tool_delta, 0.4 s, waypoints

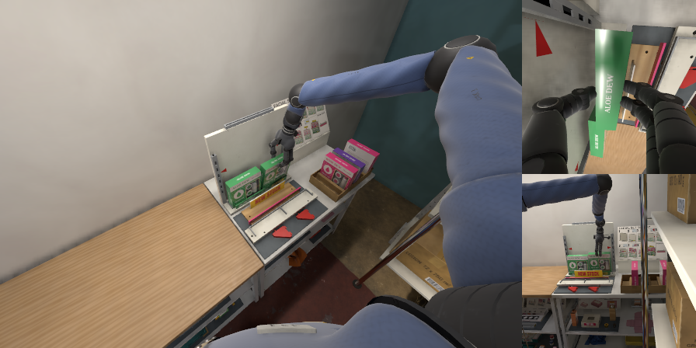R 85 679 759, -21 98 3, 61 15 -78, 38, tips 0 -31 176, 15 30 178, -15 29 178. Base. Camera 1748, 0 72 69, 100 0 0

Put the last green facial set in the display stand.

R503501519501501500485t500524491i500481494m500481494 B500500500
